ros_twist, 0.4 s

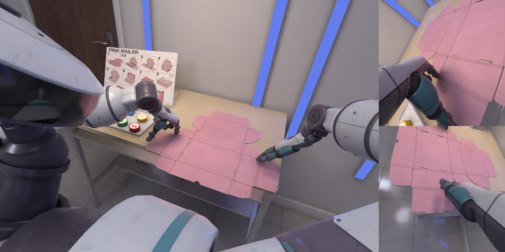R 721 -389 840, -23 -29 -93, 46 81 -36, 35, tips 73 128 91, 38 177 120, 6 189 126. L 737 149 827, -1 27 -96, -84 52 15, 85, tips 21 14 152, 22 -129 152, 8 -55 93. Base. Camera 43 -249 1445, 76 30 -58, 39 -92 4

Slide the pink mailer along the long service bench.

right_twist: {linear: {x: -0.020, y: -0.015, z: 0.000}, angular: {x: 0.00, y: -0.01, z: 0.07}}
right_gripper: {position: 0.035}
right_thumb: {thumb_x: 0.000, thumb_y: 0.000, thumb_z: 0.000}
right_index: {index_x: 0.000, index_y: 0.000, index_z: 0.000}
right_middle: {middle_x: 0.000, middle_y: 0.002, middle_z: -0.003}
left_twist: {linear: {x: -0.028, y: -0.008, z: 0.001}, angular: {x: 0.00, y: 0.00, z: -0.04}}
left_gripper: {position: 0.082}
left_thumb: {thumb_x: 0.000, thumb_y: 0.000, thumb_z: 0.000}
left_index: {index_x: 0.001, index_y: 0.016, index_z: 0.005}
left_middle: {middle_x: 0.000, middle_y: 0.000, middle_z: 0.000}
cmd_vel: {linear: {x: 0.000, y: 0.000}, angular: {z: 0.000}}
